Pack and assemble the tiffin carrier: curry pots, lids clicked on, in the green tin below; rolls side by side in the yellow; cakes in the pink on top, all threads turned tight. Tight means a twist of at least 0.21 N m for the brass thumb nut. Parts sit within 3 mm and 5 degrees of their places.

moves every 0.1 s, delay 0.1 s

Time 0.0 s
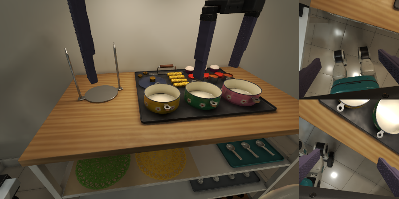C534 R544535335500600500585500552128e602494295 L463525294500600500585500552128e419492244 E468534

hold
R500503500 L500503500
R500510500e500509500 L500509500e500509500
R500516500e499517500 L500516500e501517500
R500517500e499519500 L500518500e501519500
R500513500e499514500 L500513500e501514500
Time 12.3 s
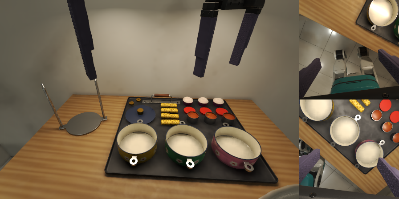C534 R544534336500600500585500552128e602493295 L463524294500600500585500552128e419491244 E468534

R500481500e500480500 L501481500e500480500
R500480500e500480500 L500480500e500480500
R500480500e500480500 L500480500e500480500
R500480500e500480500 L500480500e500480500
R500481500e500480500 L500481500e500480500
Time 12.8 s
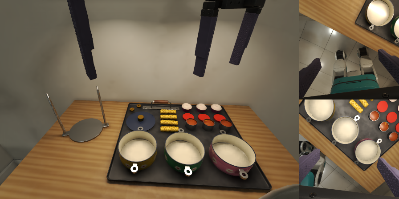C534 R544534336500600500585500552128e602493295 L463524294500600500585500552128e419491244 E468534

R500482500e501481501 L500482500e499481500
R500485500e502482501 L500485500e497482501
R500490500e502487501 L500489500e497486501
R500495500
hold
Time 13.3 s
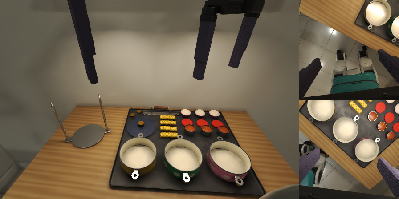C534 R544536336500600500585500552128e602494295 L463526294500600500585500552128e418492244 E468534

hold
hold
L500499500
hold
E488503
E463509
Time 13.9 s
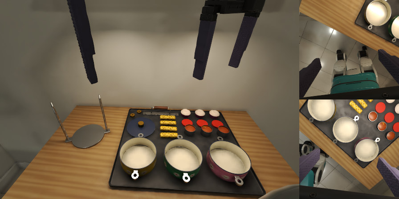C534 R543535336500600500585500553128e602494296 L462525294500600500585500553128e418492243 E467534

E437516
E424520
E433517
hold
hold
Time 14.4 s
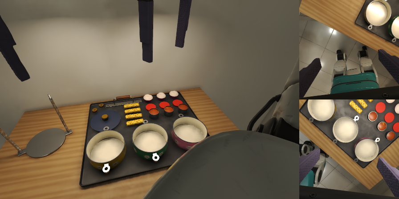C539 R506534345500600500563500577128e574492326 L443523279500600500563500577128e418490217 E449539

hold
hold
hold
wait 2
R500510499
R500522497
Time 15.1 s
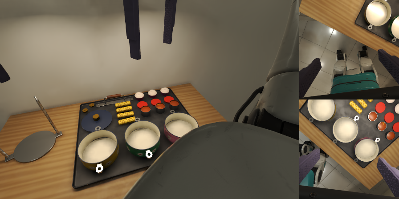C539 R504534345500600500562500579128e573492328 L442523278500600500562500579128e418490215 E447539

R499536494
R499547492
R499552492
R499553492
R499553491
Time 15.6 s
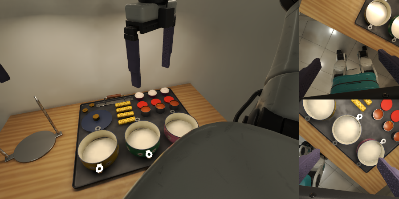C539 R503557341500600500562500579128e577503333 L442523278500600500562500579128e418490215 E447539

R499553491
R498552491
R498550491
R499539493
R500526495
